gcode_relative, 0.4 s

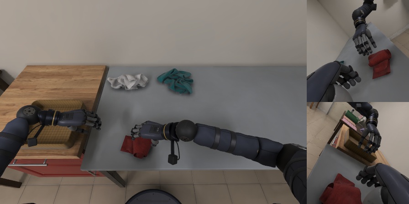R 375 44 880, 8 29 -95, 25 92 30, 74, tips 15 2 124, 21 91 125, 4 91 125, -13 91 122, -28 92 108. L 418 275 903, 7 -37 -93, -16 91 -38, 50, tips 15 -15 124, 21 -79 126, 4 -79 125, -12 -79 122, -28 -82 109. Base. Head 0 52. Camera 125 1 1477, 62 0 -79, 0 -100 0

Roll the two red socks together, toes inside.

T1 G91 G1 X-5.1 Y-9.5 Z-17.0 A9.7 B-2.6 C3.0 S59.6
T1 M100 (thumb) 0.1 11.8 0.0
T1 M100 (index) 0.0 -7.3 0.0
T1 M100 (middle) 0.0 -5.2 0.0
T1 M100 (ring) 0.0 -1.3 0.0
T1 M100 (little) 0.1 -1.7 1.2
